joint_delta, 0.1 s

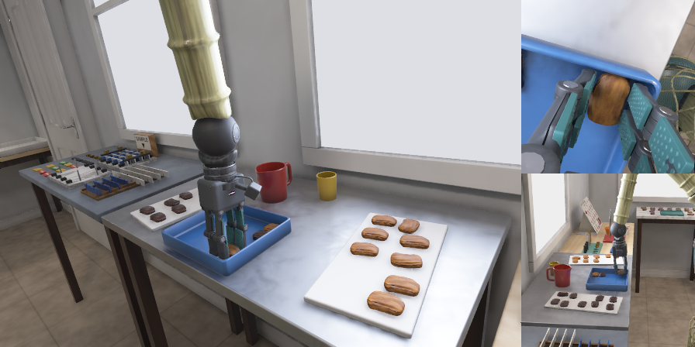R joints 137 8 4 127 -30 -17 -62, 553 -221 44, -8 0 -100, -100 0 8, 36. Torso joints 712. Base. Camera 193 -710 391, 67 68 -32, 68 -73 -12

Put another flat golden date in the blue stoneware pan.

R485494496499497518503499 B500500500
